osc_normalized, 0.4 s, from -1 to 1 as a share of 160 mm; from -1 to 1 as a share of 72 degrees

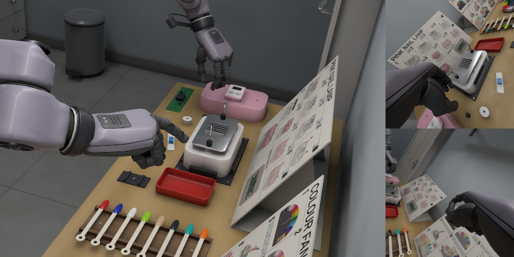R 329 -200 292, 35 33 -88, 64 60 48, 0, tips 32 78 95, 26 110 122, 5 41 64, -11 37 59, -27 36 54. L 265 409 137, 0 1 -100, -87 49 0, 29, tips 14 -25 124, 22 -69 125, 5 -69 125, -11 -40 66, -27 -37 59. Base. Camera 535 -800 759, -20 82 -53, 95 30 10

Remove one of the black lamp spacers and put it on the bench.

[0.000, 0.000, 0.000, 0.000, 0.000, 0.000, 1.00, 0.000, 0.000, 0.000, 0.000, 0.000, 0.000, 0.000, 0.000, 0.000, 0.000, 0.000, 0.000, 0.000, 0.000, 0.000, 0.296, -0.300, 0.146, -0.003, 0.004, -0.172, 0.40, 0.000, 0.000, 0.000, 0.000, 0.000, 0.000, 0.000, 0.000, 0.000, 0.000, 0.000, 0.000, 0.000, 0.000, 0.000, 0.000, 0.000, 0.000]
